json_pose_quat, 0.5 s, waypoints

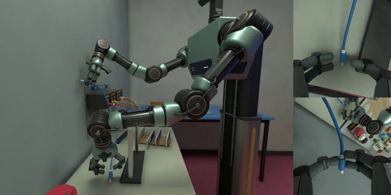R 678 18 386, 20 55 -81, -57 74 36, 8, tips 0 -14 128, 12 10 130, -12 12 130. L 579 158 43, -4 -36 -93, -100 -5 7, 31, tips 0 25 129, 12 -23 130, -12 -23 131. Base. Camera 490 711 408, -12 -98 -13, -99 12 -1
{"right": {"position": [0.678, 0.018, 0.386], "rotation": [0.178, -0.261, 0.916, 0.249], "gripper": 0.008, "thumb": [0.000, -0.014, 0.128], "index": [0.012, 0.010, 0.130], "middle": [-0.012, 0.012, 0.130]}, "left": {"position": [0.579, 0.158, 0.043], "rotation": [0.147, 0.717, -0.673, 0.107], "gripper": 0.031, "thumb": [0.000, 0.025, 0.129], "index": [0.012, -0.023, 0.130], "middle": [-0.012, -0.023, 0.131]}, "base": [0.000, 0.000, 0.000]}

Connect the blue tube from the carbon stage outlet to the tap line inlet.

{"right": {"gripper": 0.000, "thumb": [0.000, -0.003, 0.121], "index": [0.012, 0.000, 0.125], "middle": [-0.012, 0.001, 0.124]}, "left": {"position": [0.577, 0.145, 0.015], "gripper": 0.018, "thumb": [0.000, 0.019, 0.129], "index": [0.012, -0.015, 0.130], "middle": [-0.012, -0.014, 0.131]}}
